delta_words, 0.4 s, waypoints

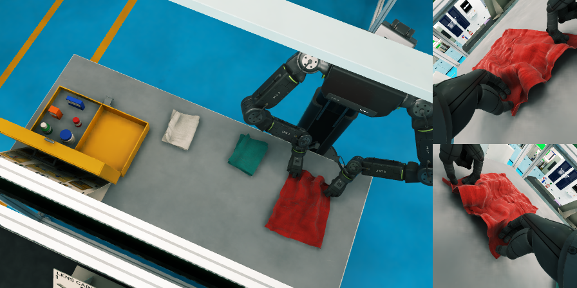R 483 1880 618, 5 100 -1, -17 0 -99, 13, tips 13 27 105, 20 52 106, 5 52 105, -8 34 55, -17 33 50. L 628 1880 531, -5 100 3, 61 0 80, 11, tips 13 -28 104, 20 -53 105, 6 -51 105, -8 -34 56, -18 -33 50. Base. Camera 1894, 6 93 37, 100 -6 0

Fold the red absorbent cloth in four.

R left 12 down 2 away 33 tipaway 0 open 2t500498500m500501501r500501500l501500500 L right 33 down 3 away 22 tipaway 0 open 11t500509501i500500500m500496501r500500500l500500500 B500500500
